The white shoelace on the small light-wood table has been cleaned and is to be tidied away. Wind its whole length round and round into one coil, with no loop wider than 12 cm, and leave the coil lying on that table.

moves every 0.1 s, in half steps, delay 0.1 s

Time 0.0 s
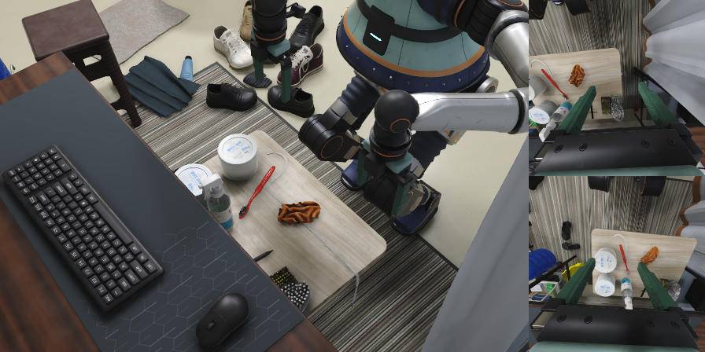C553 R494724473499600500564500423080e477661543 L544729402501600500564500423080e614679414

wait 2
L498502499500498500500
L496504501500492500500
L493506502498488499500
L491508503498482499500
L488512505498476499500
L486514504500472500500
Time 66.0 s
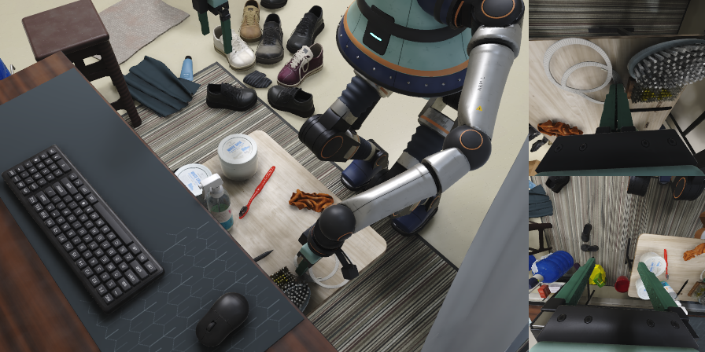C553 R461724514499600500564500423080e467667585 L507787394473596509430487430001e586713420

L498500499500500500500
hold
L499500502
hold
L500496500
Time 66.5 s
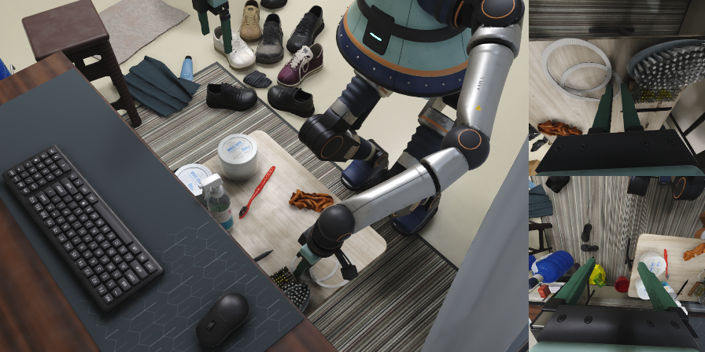C553 R461724514499600500564500423080e467667585 L507787394474596509430487430014e586713420

L501490498
L500484500499500498500
L502480501496502493500
L505476504492502485500
L507468504490502478500
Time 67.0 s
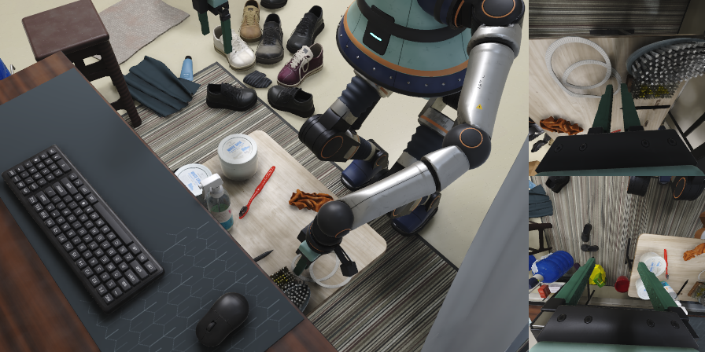C553 R461724514499600500564500423080e467667585 L507784394476597508429488431014e585712419

L512462503487506473500
L516466503487510473500
L518474503491518481500
L516484503495528490500
L515492500499534498503
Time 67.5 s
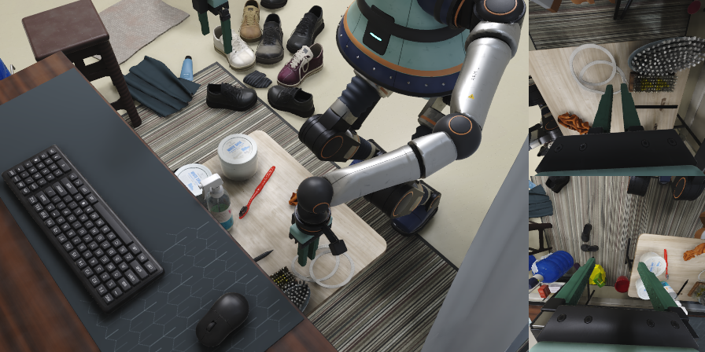C553 R461724514499600500564500423080e467667585 L510775395496600498422496438014e580705420

L515494500501536498500
L515494500501538498500
L516494501501538498500
L518494501500536500500
L516496501500536500500
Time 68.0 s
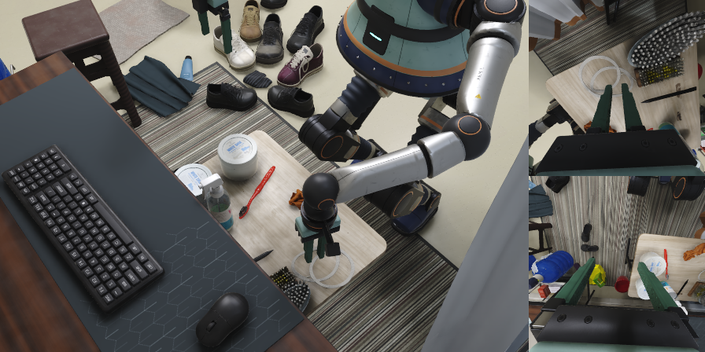C553 R461724514499600500564500423080e467667585 L515773395498600498405498468017e584704418

L516496501501536498503
L518496503501536498500
L518496501501536498500
L518498501501536498500e512490493
L516500501501536498500
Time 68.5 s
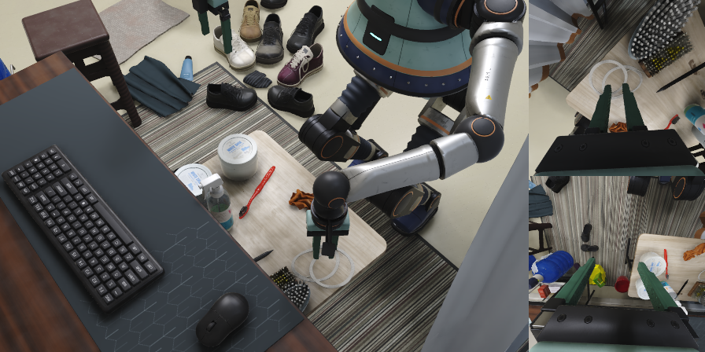C553 R461724514499600500564500423080e467667585 L519772395498600499400498501020e589703416

L516500501501536498500
L518500501501536498500
L518500501500536500503
L518500501500536500504
L518502503500536500500
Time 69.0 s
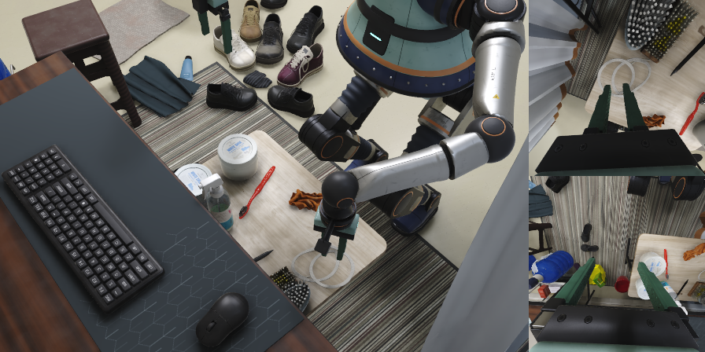C553 R461724514499600500564500423080e467667585 L524772396499600500406500535023e593702415

L518504503501536498500
L518504501498536499500
L518504501500536500500
L518504501500536500500
L518506501500536500503
